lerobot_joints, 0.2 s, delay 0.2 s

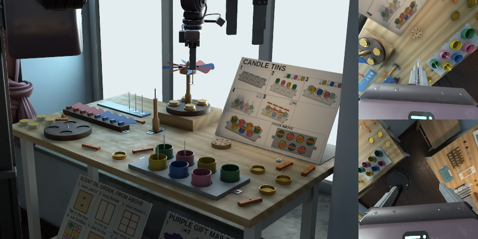R joints 0 138 -4 101 -74 46 106, 393 -473 494, 0 0 -100, 0 -100 0, 110. L joints 107 33 -116 90 -73 14 -57, 527 181 284, 0 0 -100, -39 -92 0, 2. Torso joints 897. Base. Camera -74 -1450 665, 31 90 -31, 95 -32 0
{"right_j1.pos": 0.0, "right_j2.pos": 137.5, "right_j3.pos": -4.3, "right_j4.pos": 101.1, "right_j5.pos": -74.1, "right_j6.pos": 45.6, "right_j7.pos": 106.0, "right_grip.pos": 100, "left_j1.pos": 106.8, "left_j2.pos": 33.2, "left_j3.pos": -116.5, "left_j4.pos": 90.4, "left_j5.pos": -72.9, "left_j6.pos": 13.7, "left_j7.pos": -56.8, "left_grip.pos": 2, "t1.pos": 896.8, "forward.pos": 0.0, "left.pos": 0.0, "turn_left.pos": 0.0}

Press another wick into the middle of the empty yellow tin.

{"right_j1.pos": 0.1, "right_j2.pos": 137.5, "right_j3.pos": -4.3, "right_j4.pos": 101.1, "right_j5.pos": -74.0, "right_j6.pos": 45.6, "right_j7.pos": 106.0, "right_grip.pos": 100, "left_j1.pos": 100.0, "left_j2.pos": 20.0, "left_j3.pos": -113.7, "left_j4.pos": 85.1, "left_j5.pos": -70.5, "left_j6.pos": 10.9, "left_j7.pos": -47.7, "left_grip.pos": 0, "t1.pos": 897.0, "forward.pos": 0.0, "left.pos": 0.2, "turn_left.pos": 0.0}
